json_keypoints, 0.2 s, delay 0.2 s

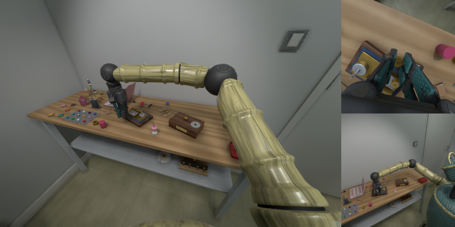R 692 260 87, 0 0 -100, 25 97 0, 17. Head -2 35. Camera 139 -3 467, 82 -2 -57, -3 -100 0
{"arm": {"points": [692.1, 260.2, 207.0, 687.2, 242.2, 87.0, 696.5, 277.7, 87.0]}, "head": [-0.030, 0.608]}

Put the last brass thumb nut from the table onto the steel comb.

{"arm": {"points": [727.7, 225.3, 220.8, 732.3, 210.5, 100.8, 722.5, 239.9, 100.8]}}
